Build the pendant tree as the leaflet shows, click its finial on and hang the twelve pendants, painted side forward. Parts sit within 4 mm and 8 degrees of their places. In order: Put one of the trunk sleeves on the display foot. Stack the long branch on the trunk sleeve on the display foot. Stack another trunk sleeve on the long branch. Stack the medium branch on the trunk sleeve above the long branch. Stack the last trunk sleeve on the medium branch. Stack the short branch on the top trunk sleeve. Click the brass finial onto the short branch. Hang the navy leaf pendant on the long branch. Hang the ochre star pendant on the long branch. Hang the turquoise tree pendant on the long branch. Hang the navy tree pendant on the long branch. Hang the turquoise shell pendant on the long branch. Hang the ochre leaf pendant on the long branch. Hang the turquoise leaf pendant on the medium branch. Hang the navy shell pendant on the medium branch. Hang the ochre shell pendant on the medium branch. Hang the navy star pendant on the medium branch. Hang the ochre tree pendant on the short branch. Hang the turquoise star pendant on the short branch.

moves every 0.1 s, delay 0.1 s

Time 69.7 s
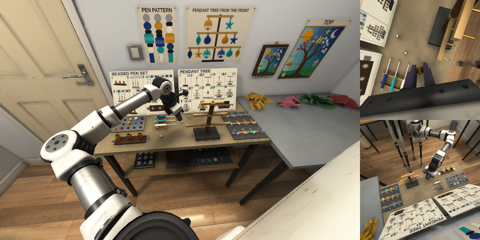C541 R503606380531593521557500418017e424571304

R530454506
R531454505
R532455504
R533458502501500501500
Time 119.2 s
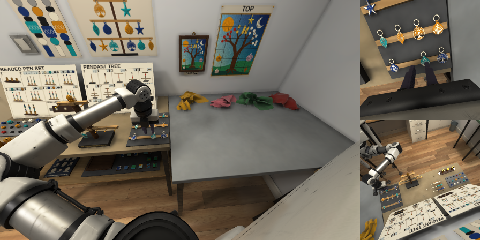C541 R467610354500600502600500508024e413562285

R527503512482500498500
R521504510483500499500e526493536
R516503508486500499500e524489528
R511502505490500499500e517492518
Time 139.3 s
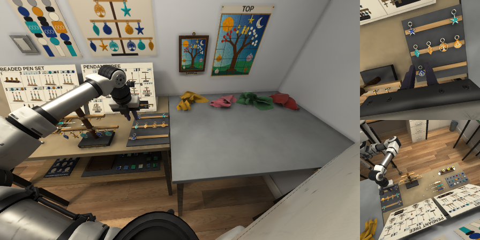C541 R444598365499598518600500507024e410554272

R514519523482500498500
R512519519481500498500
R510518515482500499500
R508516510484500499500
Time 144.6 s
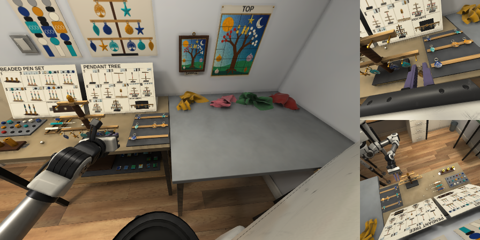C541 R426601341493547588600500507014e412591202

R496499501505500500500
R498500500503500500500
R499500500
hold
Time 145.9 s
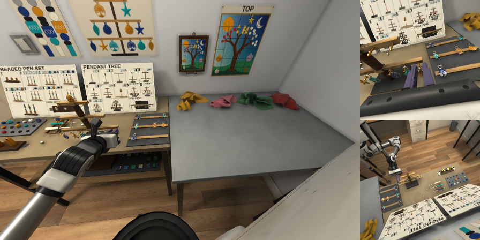C541 R425600348493542590600500507014e409595209

R499502504
hold
hold
hold
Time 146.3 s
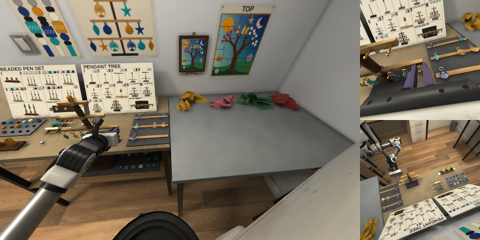C541 R425601349493542590600500507014e409596210

R500500500500500500510
hold
hold
hold
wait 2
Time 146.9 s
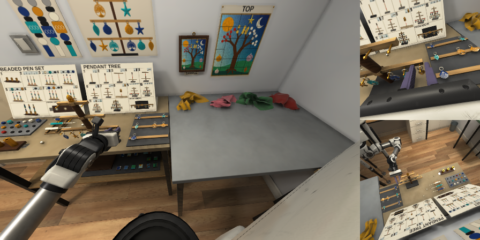C541 R425601349493542590600500507024e409596210

hold
hold
hold
hold
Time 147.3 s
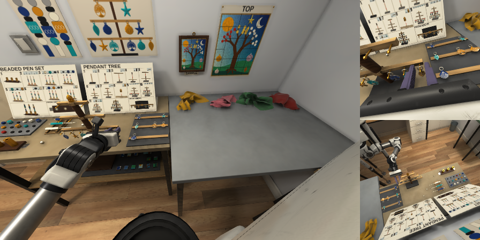C541 R425601349493542590600500507024e409596210

hold
hold
R501499493
R502498487499500500500
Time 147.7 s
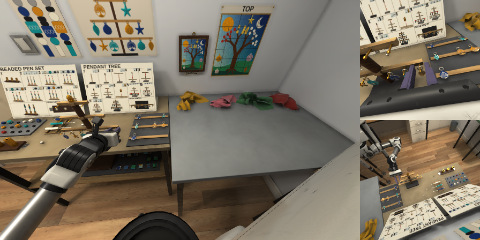C541 R425601349493542590600500507024e409596209

R505494484494500500500
R509491487489500499500e497460499
R512488492484499498500
R513488498481500498500
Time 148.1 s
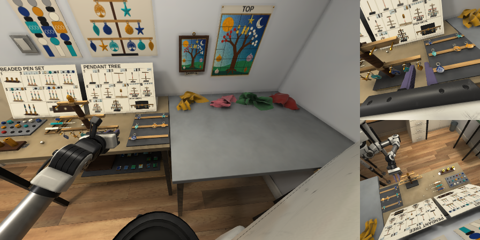C541 R427599343493551585600500508024e409583208

R514489505479500498500
R514491510479500499500
R514494515479500499500
R512499520480500498500
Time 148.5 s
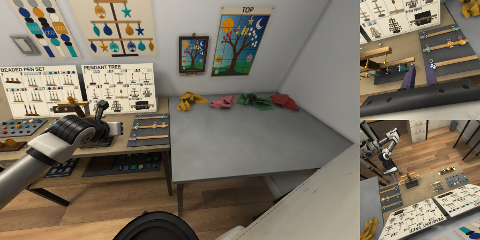C541 R433595345494572570600500508024e406566220

R510504525480500498500
R509509529479500498500
R507513532479500499500
R505517533480500499500
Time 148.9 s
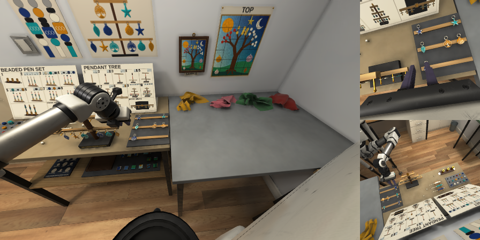C541 R438597357497591542600500508024e407551252

R504520531480500498500
R503521528480500498500
R502521525480500499500
R502520522481500499500
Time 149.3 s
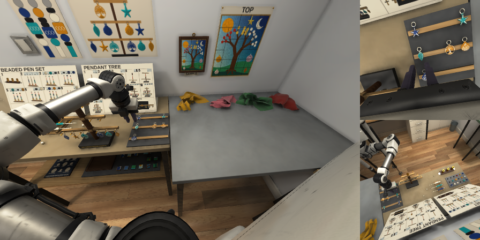C541 R440604368499599517600500508024e411551272

R501517518482500499500
R500514513484500499500
R501510509489500499500
R501507505494500500500
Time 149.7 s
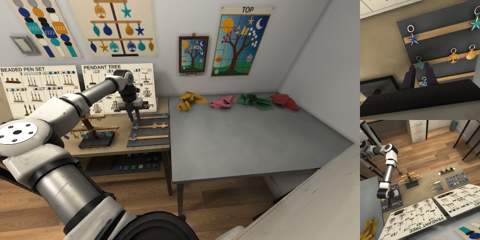C541 R440612375501600490600500507024e420555293

R500503502497500500500
hold
hold
hold
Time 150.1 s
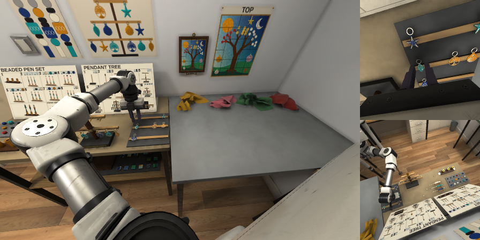C541 R440614377501599484600500507024e422557297

hold
R500503501
R499508501
R499514501500499500500
R499517501
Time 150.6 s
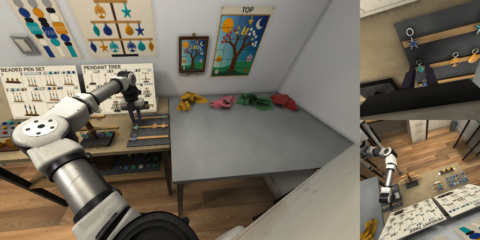C541 R440616377501599484600500508024e422558298

R499514501
R499509500501500501500
R500504500
R500502500
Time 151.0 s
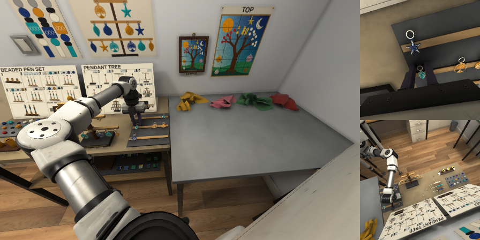C541 R440621377501599485600501508024e422560298

hold
R500500500500500500476
hold
hold
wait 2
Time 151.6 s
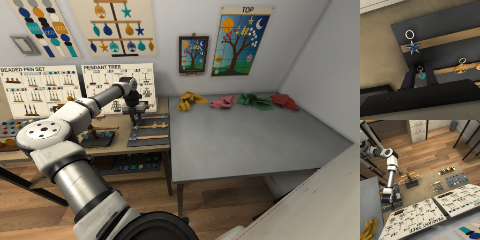C541 R440621377501599485600501508015e422560298

hold
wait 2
R500493500
R500486498501500500500
R501477490506500500500
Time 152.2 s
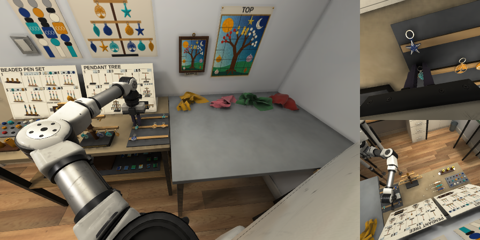C541 R440620377501599485600501508014e422559298

R502472480511500501500
R502470472515500501500e478483448
R501472468517500501500e475496442
R498474466518500501500e476502438
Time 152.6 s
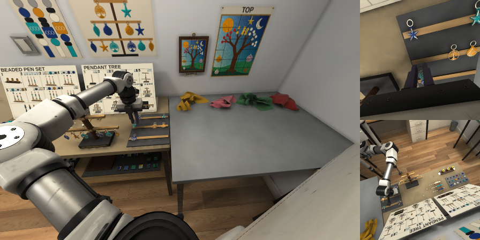C541 R440609370499600499600501508014e416552284

R494474466519500501500e480502435
R490477467519500501500
R486480469519501501500
R480483470519501501500
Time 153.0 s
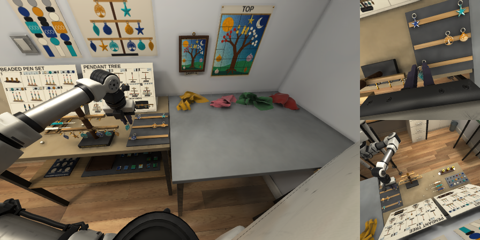C541 R437597355497596529600500508014e406553250

R474485471519500501500
R467489474518500501500
R462492478518500502500
R457494482519500502500
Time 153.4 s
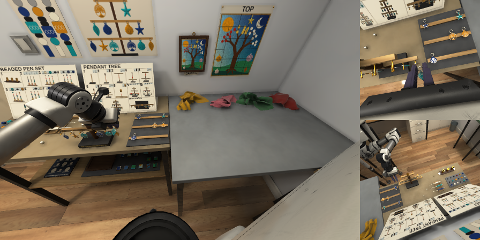C541 R427591344496586551600500508014e405561230

R453495485519500501500
R451496489519500501500
R451496493519500502500
R452495496519500502500
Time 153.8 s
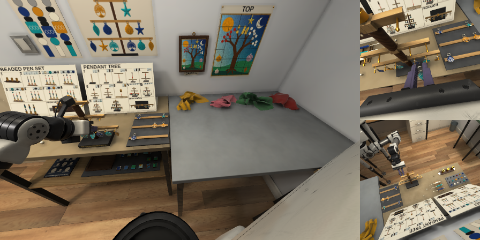C541 R406589338495566575600499508014e409585208

R454494499519500502500
R457493501519500502500
R461492502518500502500
R469492502515500501500
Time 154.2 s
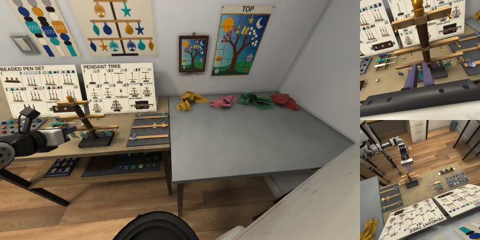C541 R387586337494543590600500507014e412602206

R477493503512500501500
R484494502508499501500
R490496501505499501500
hold
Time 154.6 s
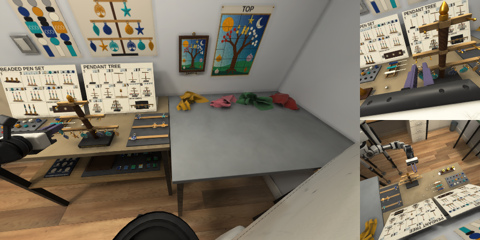C541 R378583338493529595600500508014e413609209

R499500500501500500500
hold
hold
hold
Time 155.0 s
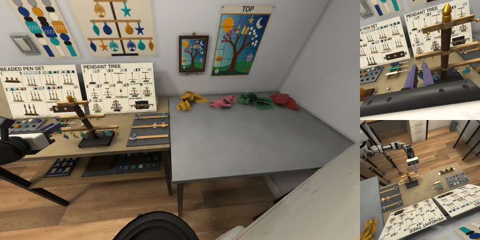C541 R377583338492528596600500508014e413610209

R499500503
R499499507
R499499511
R499500513
R498501514
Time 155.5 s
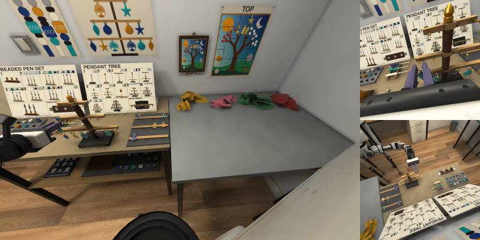C541 R377583341493528596600500508014e412609212

R498501513
R499501508
R500501504
R500501501
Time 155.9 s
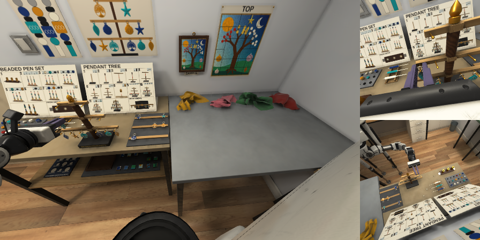C541 R376583346493528596600500508014e410608214

hold
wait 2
R500500500500500500510
hold
hold
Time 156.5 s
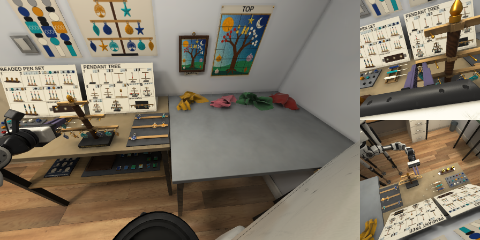C541 R376584346493528596600500508014e410608214

hold
hold
hold
hold
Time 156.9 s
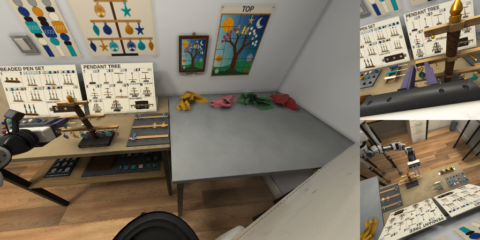C541 R376584346493528596600500508024e410608214

hold
hold
R500499494
R502499488499500500500
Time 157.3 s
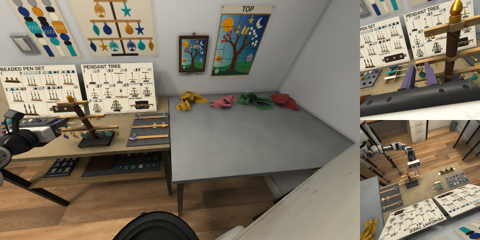C541 R376584345493528596600500508024e411608214

R508500483496500500500
R516502482491500499500
R524504484486500498500
R529505487482500498500
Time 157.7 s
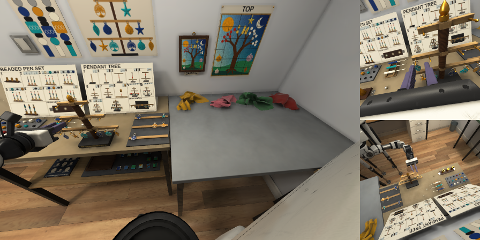C541 R382584338493539592600500508024e412603208

R531505490481500498500
R532505492481500498500
R535505495480500498500
R537504497480501499500
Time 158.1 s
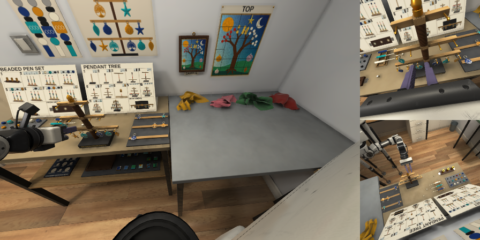C541 R396586335494562578600500508024e410586206

R538504500480500499500
R538504502481500498500
R538504505481500498500
R538505508481500498500
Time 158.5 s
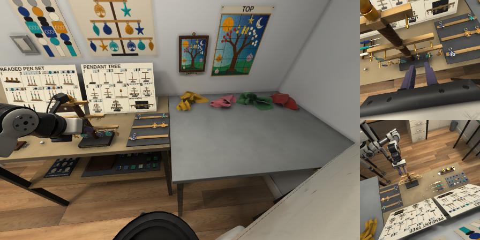C541 R412588335495581558600500508024e407568215

R539506512480500498500
R539508516480500498500
R537509519481501498500
R534512520481500498500
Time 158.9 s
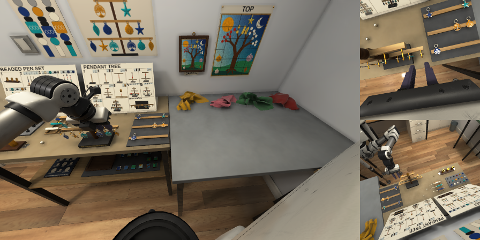C541 R428591341497594533600500508024e406552236

R529515520481500498500e501494563
R524517520481500499500e502505563
R519520519481500498500
R515521517481500498500
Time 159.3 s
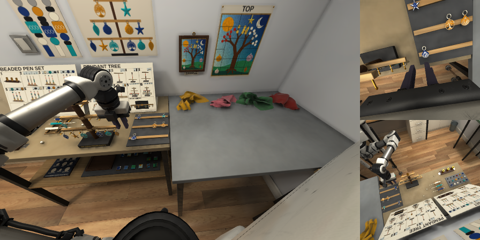C541 R438597349499600509600500508024e407551256

R510523515481500499500
R506525514482500499500e514503546
R503523511484500499500e513505538
R501519508486500499500e512506531
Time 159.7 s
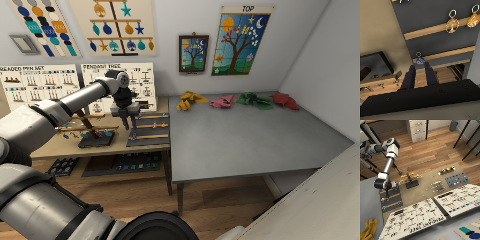C541 R442608355501598479600500508024e414553281

R500514505490500499500e508508521
R500509503494500499500
hold
hold
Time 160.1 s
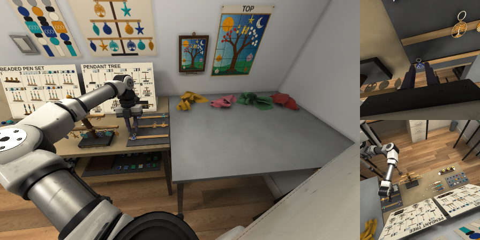C541 R442612357503595469600500508024e416555288

hold
R500500500
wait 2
R500504500
R499508500
R499513500
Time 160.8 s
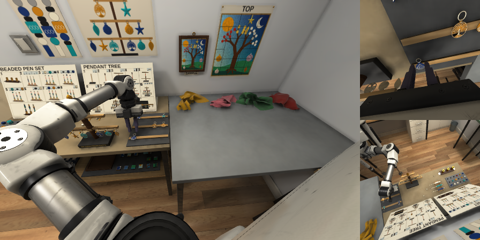C541 R442613357503595469600500508024e416555287

R499516500
R499514500
R499510500
hold
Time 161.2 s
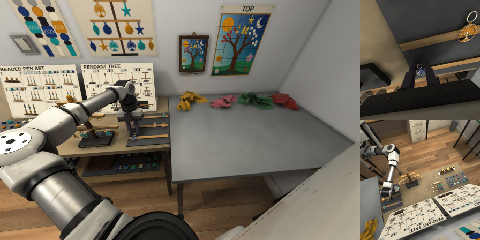C541 R441618357503595469600500508024e416558288

hold
R500500500
R500500500500500500476
hold
hold
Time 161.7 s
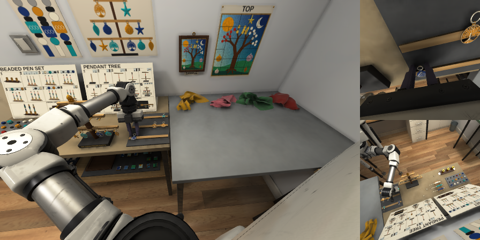C541 R441619357503595469600500508020e415559288

hold
hold
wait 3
R500493500
R500485500501500500500
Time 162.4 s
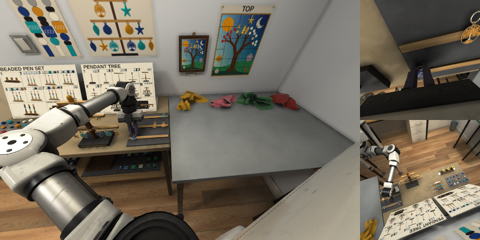C541 R441619357503595469600500508014e415558288

R501476496506500501500
R501472492511500501500
R499469488515500501500
R496470486517500501500
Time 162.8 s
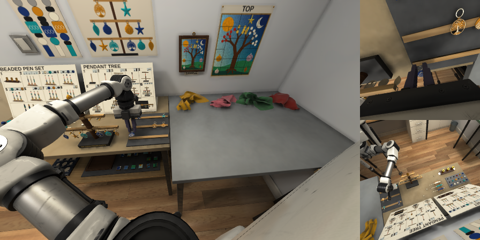C541 R441609355501598480600500508014e414553282

R492472484519500502500
R486474483519500501500
R479476482519500501500
R473478482519500501500
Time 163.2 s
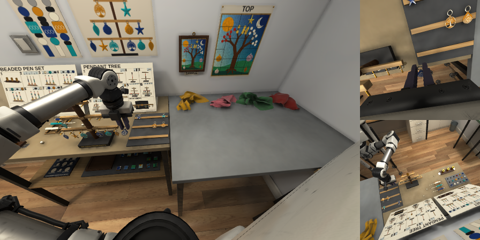C541 R436596347499599511600500508014e408548255

R468482483519500502500
R465486484519500502500
R463489487519500501500
R462491489519500501500
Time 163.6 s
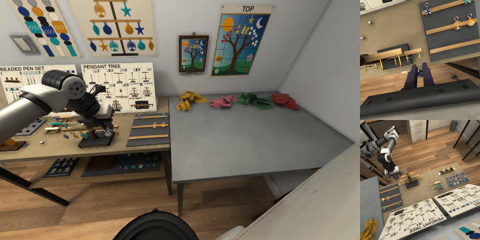C541 R421590340497593538600500508014e406556232

R463494492518500502500
R465495494519500502500
R467495497519500502500
R468495498519500501500
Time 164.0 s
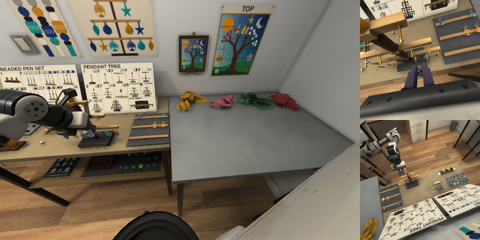C541 R406587338495579561600500508014e406570216

R470495499519500501500
R471495500519500502500
R473495501519500502500
R476495501518500502500
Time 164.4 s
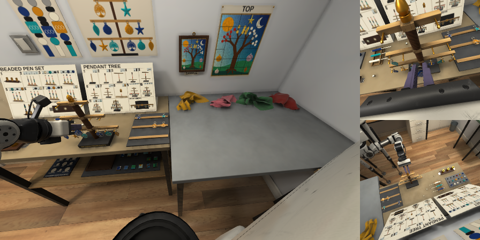C541 R394585338494560580600500507014e409587209

R481496501515500501500
R486496502512500501500
R490497502508500501500
R494498501505500501500
